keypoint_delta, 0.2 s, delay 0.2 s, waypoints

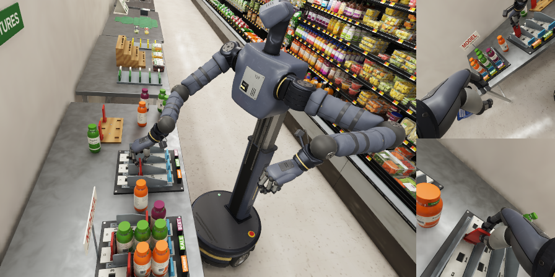R -176 796 846, 0 100 -1, -98 0 -20, 3, tips 15 37 124, 23 54 126, 7 56 125, -10 43 56, -22 42 51. L 302 603 589, 1 100 1, 99 -1 16, 18, tips 15 -30 124, 24 -64 125, 6 -63 125, -10 -41 66, -21 -39 59. Base. Camera 921, 9 59 80, 99 -16 0

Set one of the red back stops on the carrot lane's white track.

R498501500494500498503500502t502518493i498490496m499492496r500500500l500500500 L500500500505500501496500499t500501500i500500500m500500500r500500500l500500500 B499500499
